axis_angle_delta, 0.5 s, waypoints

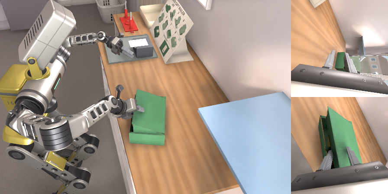R 473 -23 915, 51 50 -70, 81 1 59, 44. L 392 402 927, 87 -43 -24, 2 -45 89, 29. Base. Camera 567 -842 1817, -5 71 -70, 100 9 2

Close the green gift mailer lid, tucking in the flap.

right position: -1.0 -0.1 -0.3; rotation: -0.02 1.00 -0.01 25.6; gripper: 6.2
left position: -4.2 9.4 -1.7; rotation: -0.94 0.10 0.32 13.1; gripper: 3.3
base: 0.0 0.0 0.0
